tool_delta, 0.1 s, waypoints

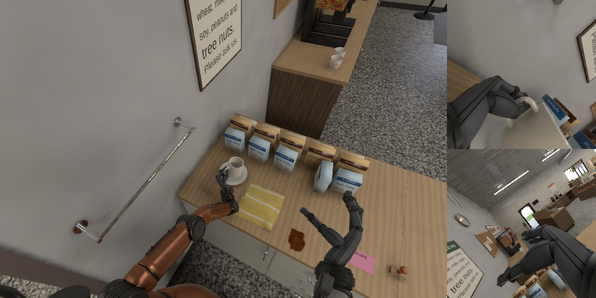R 187 448 199, -29 -5 96, 95 -10 28, 81, tips 13 -10 103, 18 89 104, 3 90 105, -11 90 102. L -50 1037 684, 42 -17 89, 91 1 -42, 0, tips 12 -35 103, 19 -39 104, 4 -36 102, -9 -37 47. Camera 1147, -5 78 62, 100 6 0

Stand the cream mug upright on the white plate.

R501499500500500500500 L497503503500499500500t506470482i495515492m499510493r500501501
